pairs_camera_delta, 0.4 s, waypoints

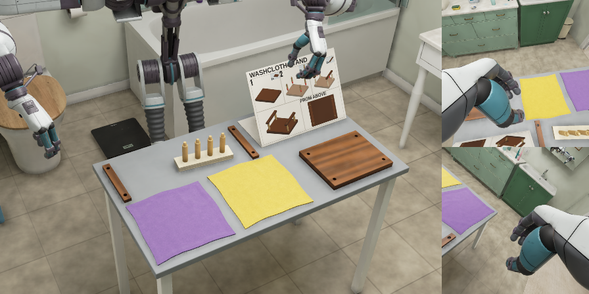R -530 -2 1706, -2 76 65, 66 49 -56, 40, tips 21 28 153, 34 88 155, 9 89 154. L 261 -269 1930, -49 69 53, -58 -71 39, 36, tips 22 -30 153, 34 -86 155, 9 -87 154. Base. Camera 2221, 2 -77 -64

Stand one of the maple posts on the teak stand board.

R: position x=+0 y=-1 z=-1 rotation rx=-0.1 ry=+0.1 rz=+0.0 thumb thumb_x=+0 thumb_y=+0 thumb_z=+0 index index_x=+0 index_y=+0 index_z=-1 middle middle_x=+1 middle_y=+0 middle_z=+0 | L: position x=-144 y=+61 z=-25 rotation rx=+2.8 ry=+0.5 rz=+7.0 grip=-1 thumb thumb_x=+0 thumb_y=+0 thumb_z=+0 index index_x=+0 index_y=+0 index_z=+0 middle middle_x=+0 middle_y=+0 middle_z=+0 | base forward=+0 left=+0 turn_left=+0.0
